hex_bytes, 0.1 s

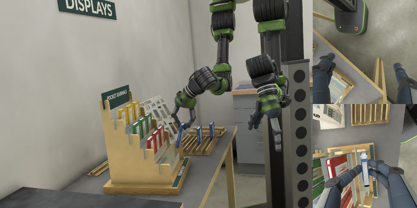R 83 298 1205, -18 96 23, 93 24 -26, 9, tips 0 -13 145, 12 13 146, -12 13 147. L 336 298 925, -5 97 26, 19 26 -95, 126, tips 0 75 145, 12 -74 147, -12 -74 147. Base. Camera 504, -2 16 99, 99 11 0

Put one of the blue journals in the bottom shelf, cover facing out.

7FE7FA7FF7F77E3802FFF800800800800800800800800800800800800800800800000800800800800800800800800800800800800
